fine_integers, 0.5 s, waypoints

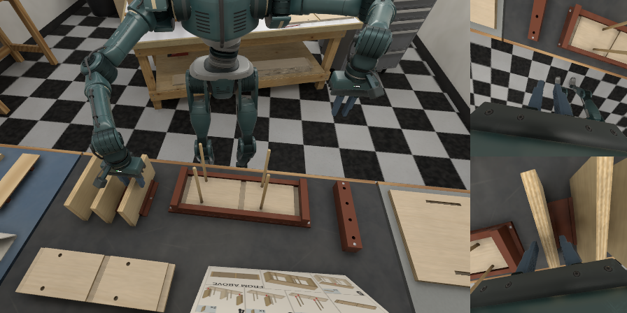R 572 -324 114, 0 0 -100, -20 -98 0, 42. L 500 330 321, 0 0 -100, -14 -99 0, 20. Base. Camera 1006 -34 803, -60 6 -80, 9 100 1
57160,-32416,11447,-31211,3137,15,4210,49975,33025,32057,-31327,2184,-29,1988,0,0,0

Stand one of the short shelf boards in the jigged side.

57181,-32462,7206,-31192,3134,-54,4210,49967,33015,32063,-31326,2184,-29,1988,21,30,-3
